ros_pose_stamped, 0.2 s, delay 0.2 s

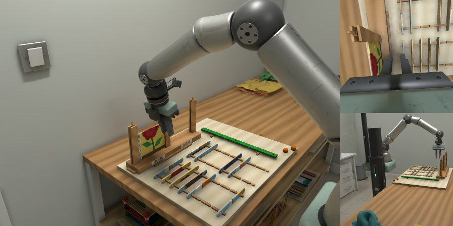R 76 -574 156, -28 0 -96, -2 100 0, 20. Base. Camera 667 26 593, -65 -64 -40, -70 72 -2
pose: {position: {x: 0.0763, y: -0.5738, z: 0.1560}, orientation: {x: 0.010, y: -0.990, z: 0.001, w: 0.139}}
gripper: {position: 0.0198}
base: {forward: 0.0000, left: 0.0000, turn_left: 0.000}

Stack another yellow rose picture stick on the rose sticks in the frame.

pose: {position: {x: 0.0811, y: -0.5206, z: 0.0888}, orientation: {x: 0.010, y: -0.990, z: -0.001, w: 0.139}}
base: {forward: -0.0001, left: 0.0000, turn_left: 0.000}
